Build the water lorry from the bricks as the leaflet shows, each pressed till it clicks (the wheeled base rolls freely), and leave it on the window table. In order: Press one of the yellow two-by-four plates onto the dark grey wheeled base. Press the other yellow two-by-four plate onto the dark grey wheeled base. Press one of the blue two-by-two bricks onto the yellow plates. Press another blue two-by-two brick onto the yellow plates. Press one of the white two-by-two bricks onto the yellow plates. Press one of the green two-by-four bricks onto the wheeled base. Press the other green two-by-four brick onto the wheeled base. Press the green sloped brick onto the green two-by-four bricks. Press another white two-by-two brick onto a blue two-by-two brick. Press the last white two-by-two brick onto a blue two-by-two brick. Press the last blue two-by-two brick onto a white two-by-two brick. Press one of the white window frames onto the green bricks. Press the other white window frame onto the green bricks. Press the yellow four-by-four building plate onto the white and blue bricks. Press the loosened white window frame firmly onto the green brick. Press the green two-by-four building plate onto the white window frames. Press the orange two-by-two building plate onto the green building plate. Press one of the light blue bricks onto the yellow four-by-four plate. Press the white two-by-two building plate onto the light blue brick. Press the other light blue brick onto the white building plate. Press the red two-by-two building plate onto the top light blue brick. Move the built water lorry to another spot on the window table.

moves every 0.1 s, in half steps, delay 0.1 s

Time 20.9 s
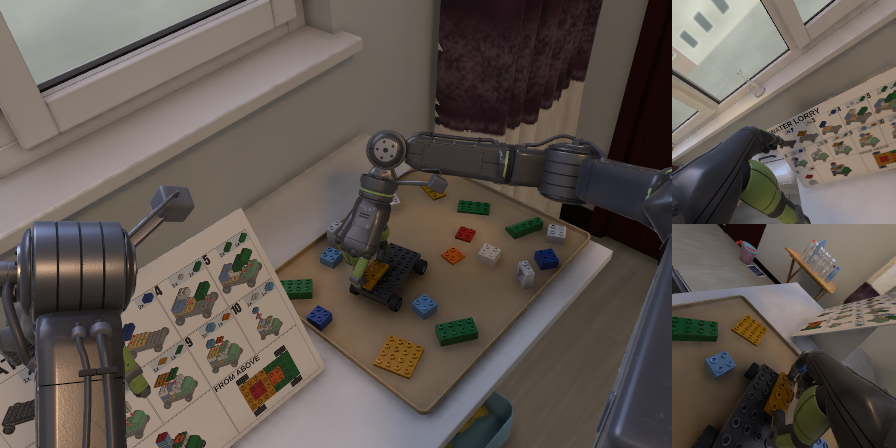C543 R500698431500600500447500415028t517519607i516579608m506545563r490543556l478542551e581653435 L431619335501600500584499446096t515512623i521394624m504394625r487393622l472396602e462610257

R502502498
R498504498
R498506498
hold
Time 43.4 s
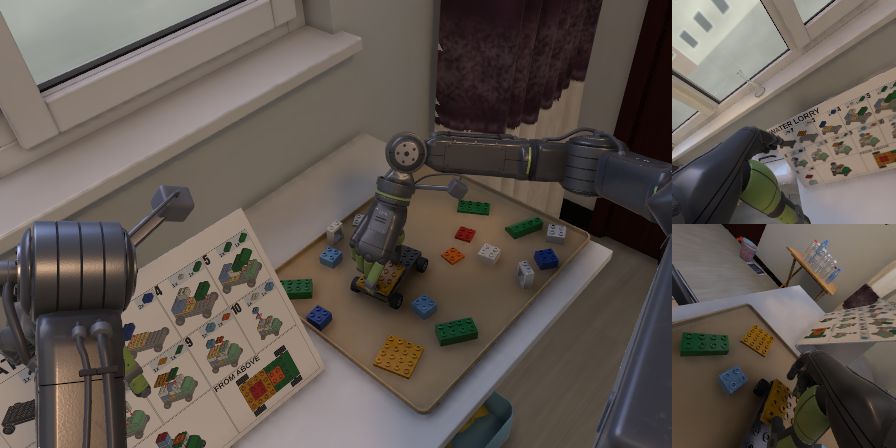C543 R505695426498600502446501416036t515511610i515581611m507544574r490540566l478539559e590652437 L431619335501600500584499446096t515512623i521394624m504394625r487393622l472396602e462610257

hold
R500502498i501495500
R500502498
R500502498498500498500i501495500
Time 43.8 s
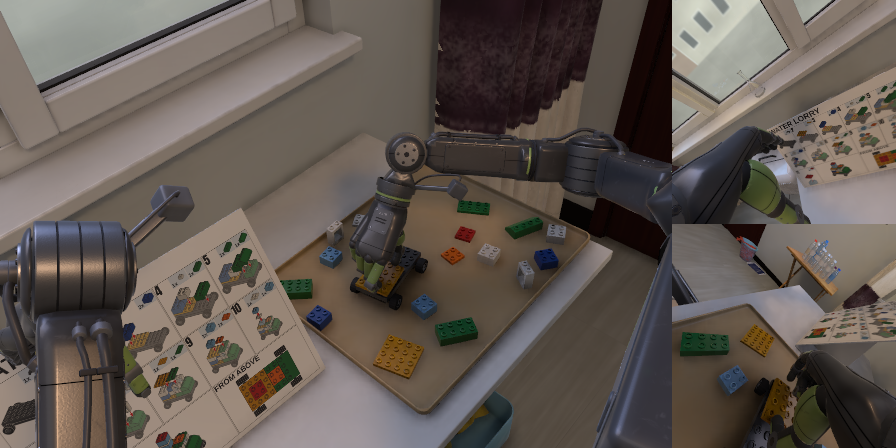C543 R505696426498600502446501416032t515513610i516575607m507544574r490540566l479539560e589652437 L431619335501600500584499446096t515512623i521394624m504394625r487393622l472396602e462610257

R500500498i501495500
R500500498i500495500
R500500498i500495500
R500502498i500495500
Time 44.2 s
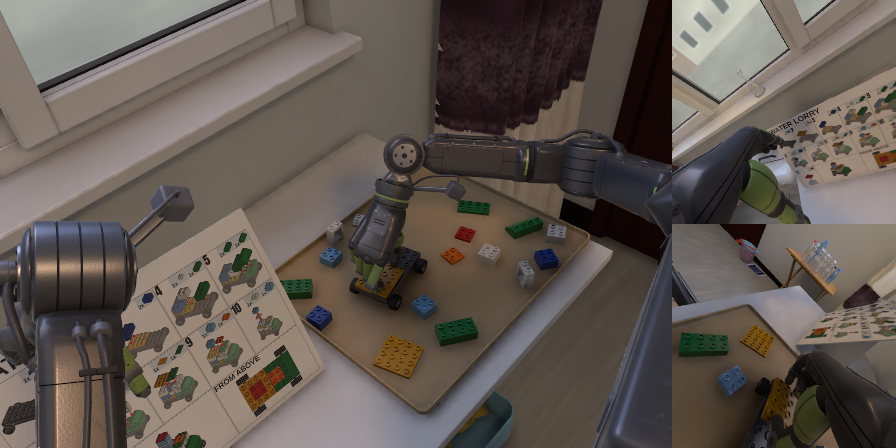C543 R505696426499600501446501416028t516513610i517569608m507544574r490540566l479539560e589653437 L431619335501600500584499446096t515512623i521394624m504394625r487393622l472396602e462610257

R500502498i501495500
R500502498i501495500
Ri501495500
R500500498498502498500i500495500
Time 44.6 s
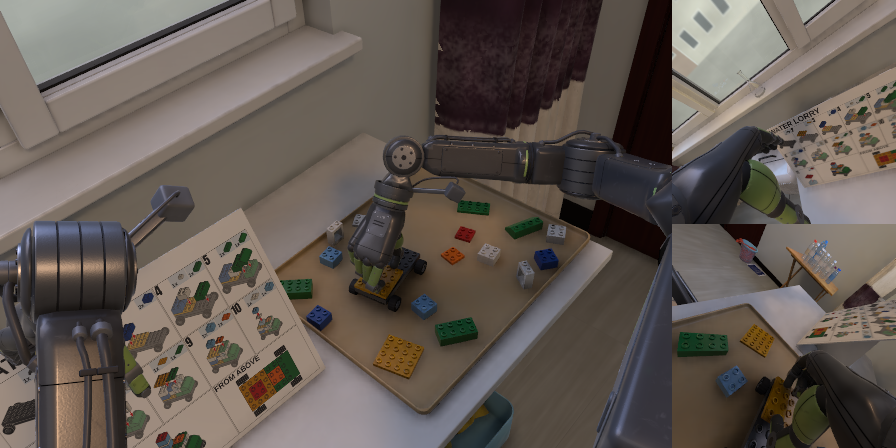C543 R505697425499600501446501416025t516513610i518563608m507544574r490540566l479539560e588653437 L431619335501600500584499446096t515512623i521394624m504394625r487393622l472396602e462610257

R500502498i500495500
R500502498i500495500
R500502498i500495500
Ri500495500
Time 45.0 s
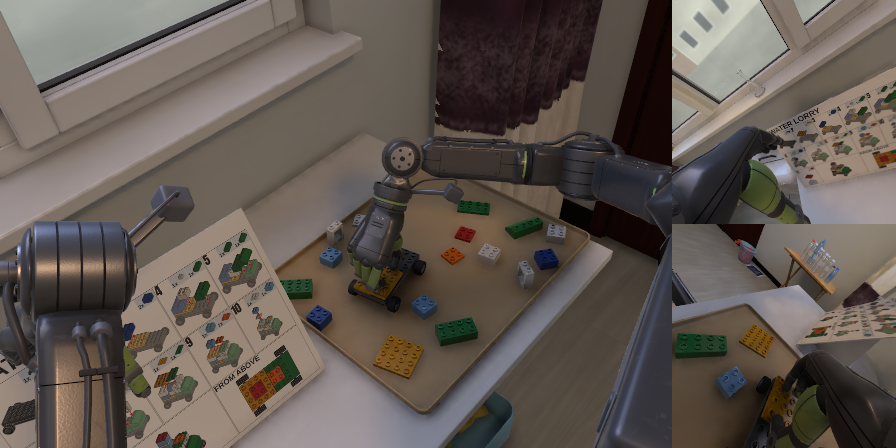C543 R504698425500600500446500416022t516513610i518557608m507544574r490540566l479539560e588653437 L431619335501600500584499446096t515512623i521394624m504394625r487393622l472396602e462610257

R500502498t499501499i500499499
R500506498t500510498i501494496m500500498r500500498l500501499
R500510500t501519496i503489492m500500497r500500497l500500497
R502518500t501523494i503485489
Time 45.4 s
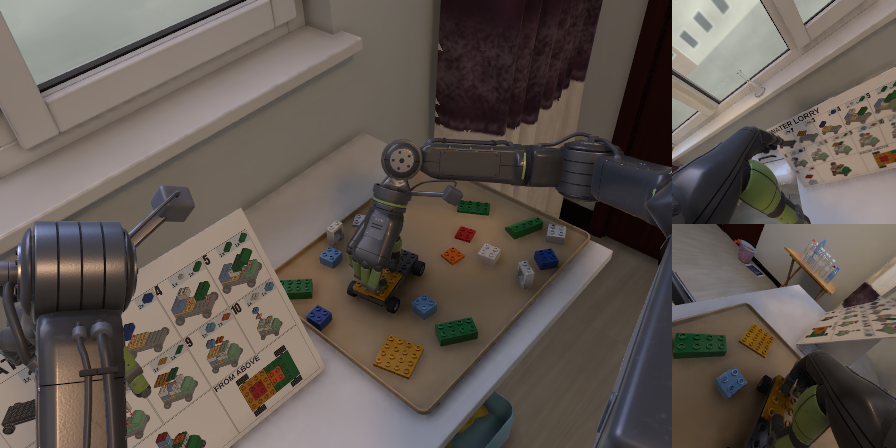C543 R504698425500600500446500416019t516515609i519553606m507544574r490540566l479539559e588654436 L431619335501600500584499446096t515512623i521394624m504394625r487393622l472396602e462610257

R502524500t501516496i502490493m500500497r500500497l501500497
R502530500t502516492i502489495m500500497r500500497l501501497
R504538500i502490497m500500497
R506538501t502516492m500500497r500500497l500500498
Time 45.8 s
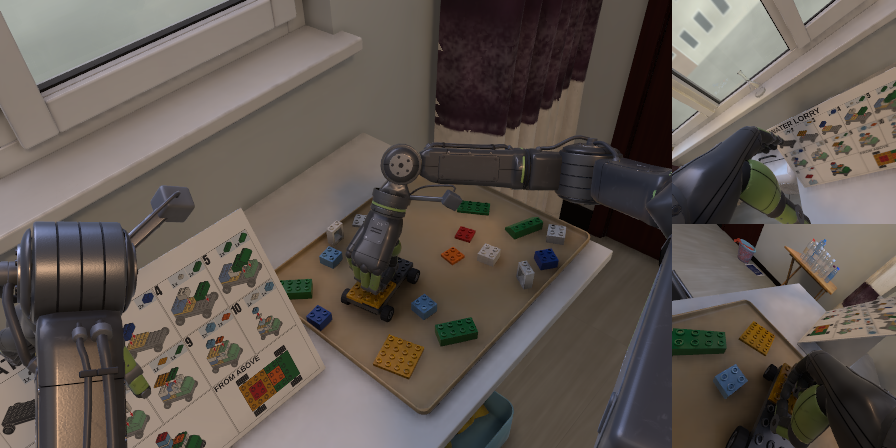C543 R503701425499600500445499416000t518531605i521543599m507544570r490540562l479539556e587655436 L431618334501600500584500446096t515512623i521394624m504394625r487393622l472396602e462610257

R508536503t502515492m500500497r500500497l500500498
R508520503t502515491m500500497l500500498
R508500503i503487494m500500497r500501497l500501498
R506490501t502515490i503487492m500500497
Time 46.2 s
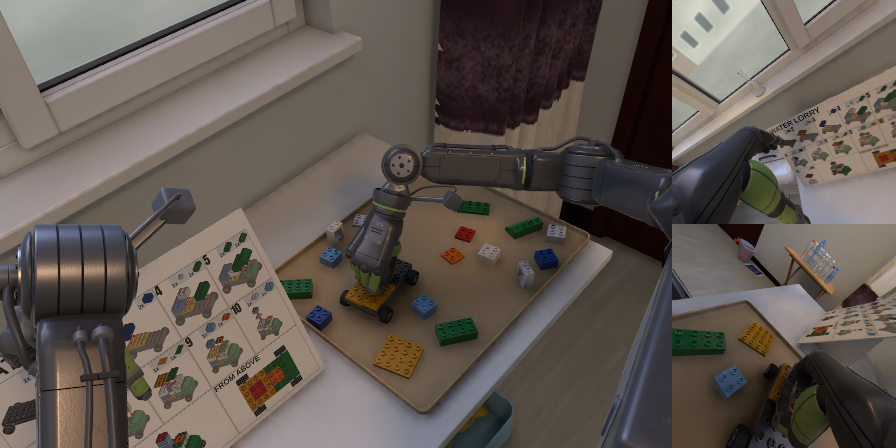C543 R503700425498600500446500416000t518534606i521545602m507544566r490540559l479540553e587655436 L431619334501600501584500446096t515512623i521394624m504394625r487393622l472396602e462610258

R504486500t502516489m500501498l500501499
R504484498500500500500i503487490m500501498r499501499l500501499
R504490498
Rt501513490i502489492r500502499
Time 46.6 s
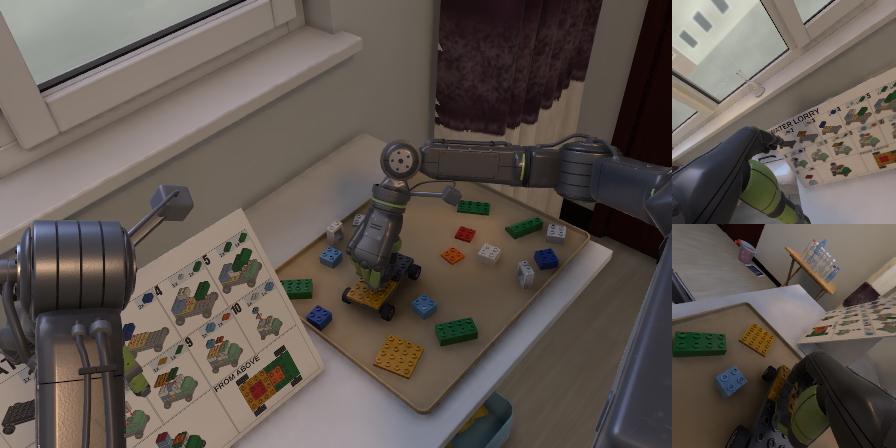C543 R504698425500600500446500416000t518534607i521545604m507545563r490541557l478541552e587654436 L431619335501600500584499446096t515512623i521394624m504394625r487393622l472396602e462610257

Rt501510492i502492494m500500501r500501500
Rt500507494i501494496m500500502r500501501l500500501
R502500500t500504496i500496499m500499503r500500502l500499502
R502504498t500500497i500499500m499499504r500499503l501499503
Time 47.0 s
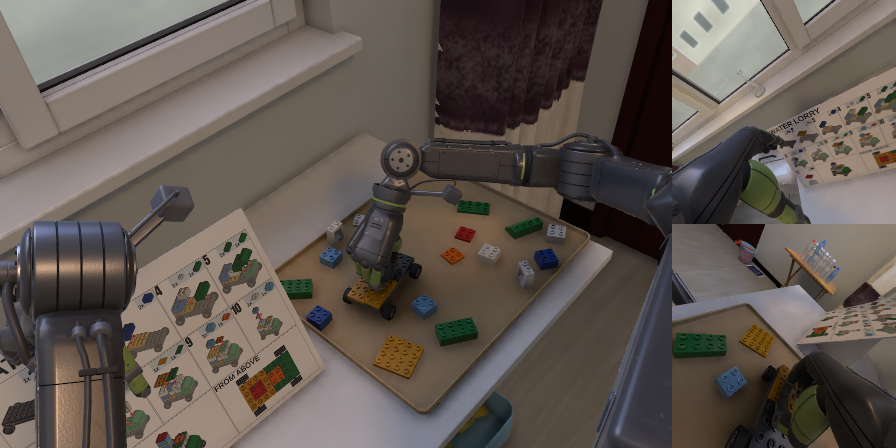C543 R504698425500600500446500416000t518534607i521545604m507545564r490542557l478541551e587654436 L431619335501600500584499446096t515512623i521394624m504394625r487393622l472396602e462610257

R502506498m499499504r500499503l501499503
R502506500m500500504r500499503l501499503
R502504500
Rt500502498m500500502r500499502
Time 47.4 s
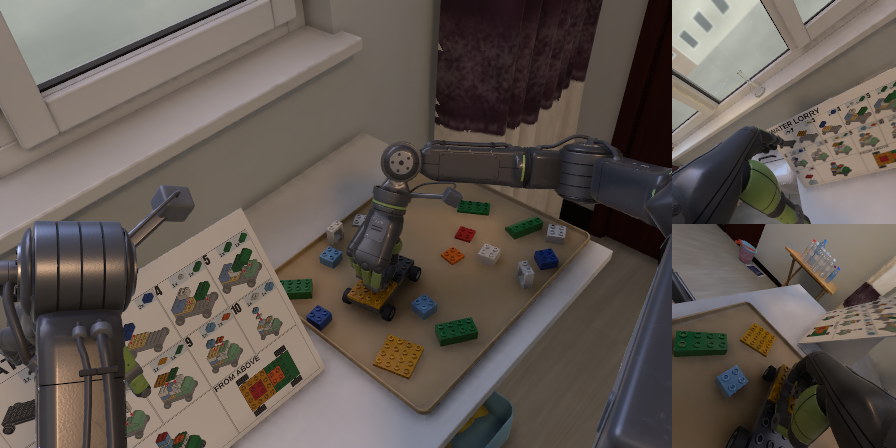C543 R504700425500600500446500416000t518532607i521544604m506543568r490541560l479540555e588654436 L431619335501600500584499446096t515512623i521394624m504394625r487393622l472396602e462610257

Rl500500501
hold
Rt500501499i500500501
Rt499497500i498508504m500500501r500500501l500500501
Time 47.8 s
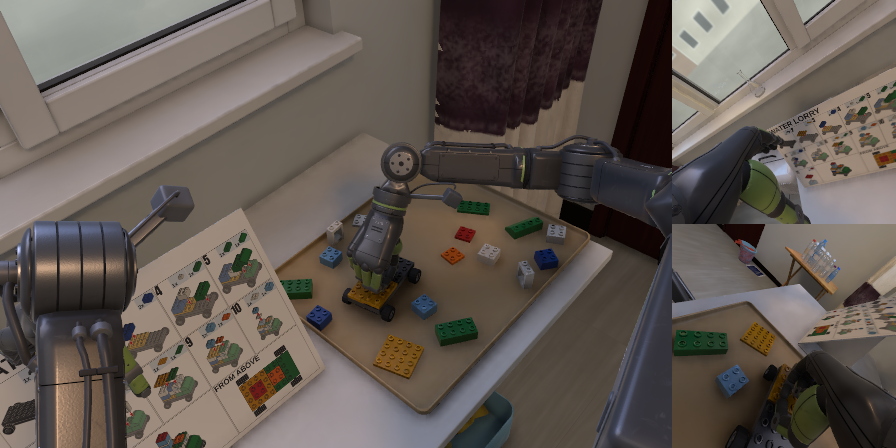C543 R504700425500600500446500416000t518532607i521544603m506543570r490540562l479540556e588655436 L431619335501600500584499446096t515512623i521394624m504394625r487393622l472396602e462610257

Rt498490502i497519506m500500502r500500502l500500502
Rt496484503i496533507m500500504l501499502
Rt496485502i495531506m500500502r500500502l500500502
Rt499490500i496528501m500500502r500500502
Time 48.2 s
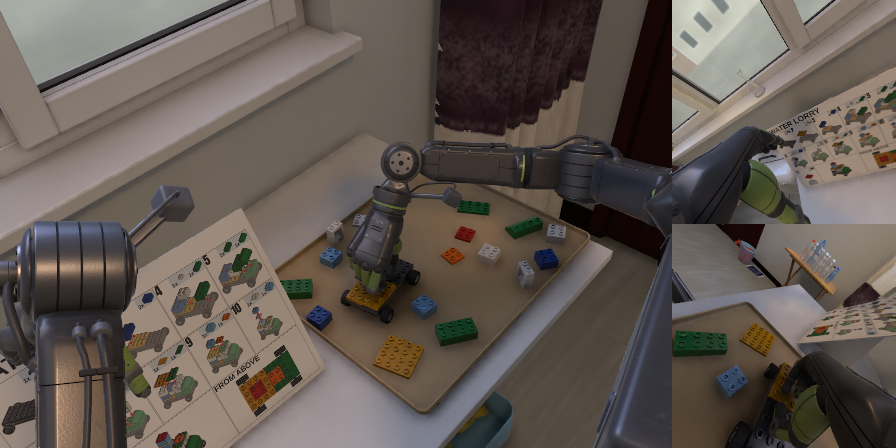C543 R504699425500600500446500416013t516524609i518559608m506543572r490540564l479539558e587655436 L431618335501600500584499446096t515512623i521394624m504394625r487393622l472396602e462610257

Ri497518499l500500501
Rt501498500i497513499m500500501
hold
Ri498502501
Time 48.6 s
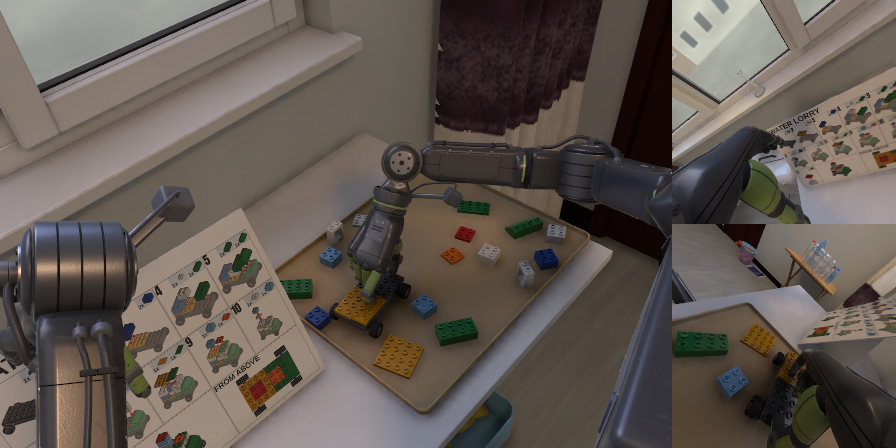C543 R504699425500600500446500416036t515514609i515587608m506543574r490540566l478539559e587655436 L431619335501600500584499446096t515512623i521394624m504394625r487393622l472396602e462610258

R500500500i499500502
Ri499498503
R500500500i499497503
R500500500i499496502
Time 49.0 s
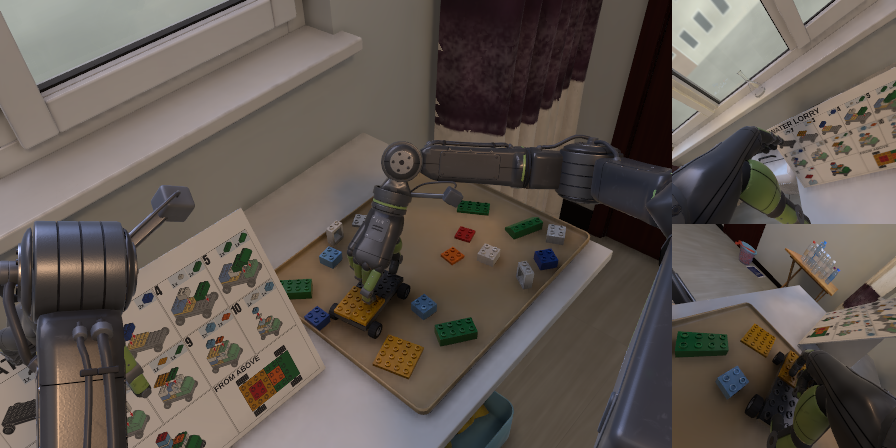C543 R504699425500600500446499416036t516514609i515587609m506543574r490540566l479539559e587655436 L431619335501600500584499446096t515512623i521394624m504394625r487393622l472396602e462610258

R500498500i500496501
R500498498i500496501
R497496494
R497494492500502500500i500497500
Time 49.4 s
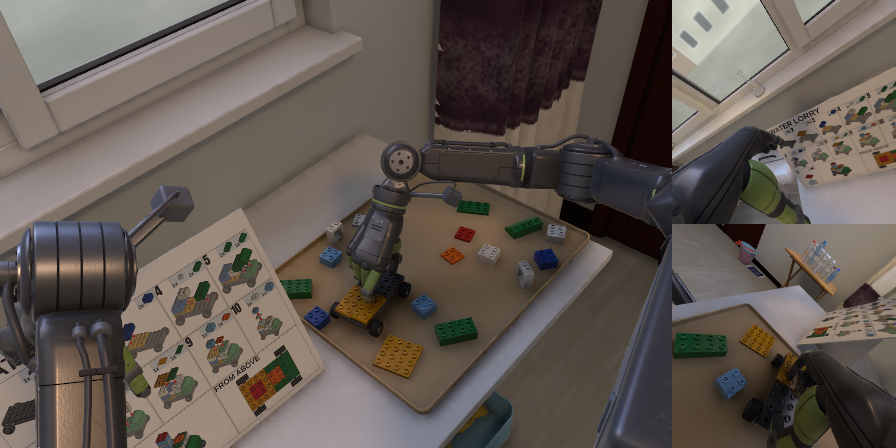C543 R504699424500600500446500416034t516514609i515582611m506543574r490540566l479539559e587654436 L431619335501600500584499446096t515512623i521394624m504394625r487393622l472396602e462610257

R497492490
R499492490500502500500i500499499
R499492490
R499492490e498492502
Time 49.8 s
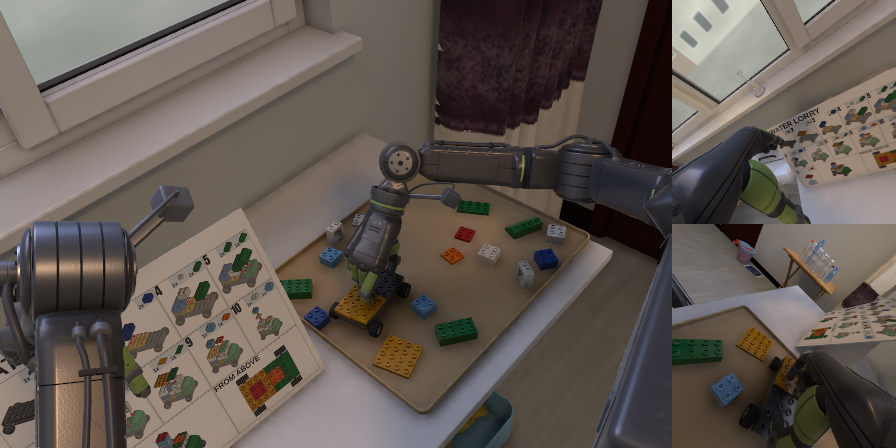C543 R503698422500600500445500417033t515514609i515580611m506543574r490540566l479539559e587654436 L431619335501600500584499446096t515512623i521394624m504394625r487393622l472396602e462610257

R497492490500502500500
R499494494
hold
hold
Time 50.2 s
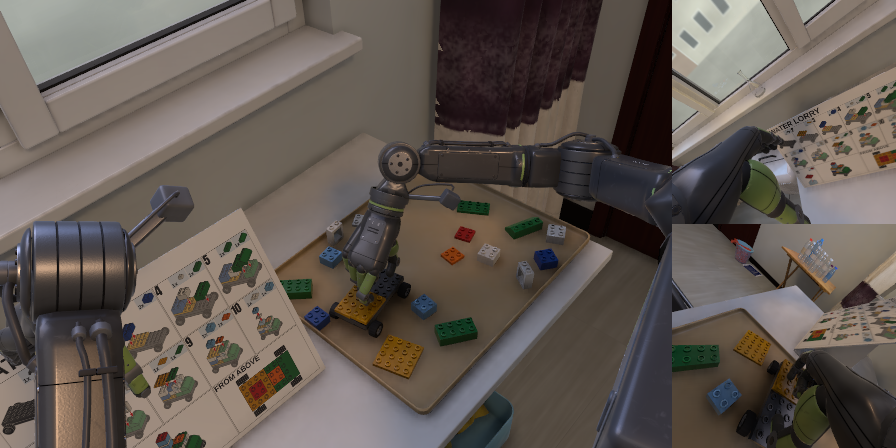C543 R502697421500600500444500417033t515514609i515580610m506543574r490540566l479539559e587653436 L431619335501600500584499446096t515512623i521394624m504394625r487393622l472396602e462610257

hold
R495498491
R485498477
R476500466
R474504461502502500500
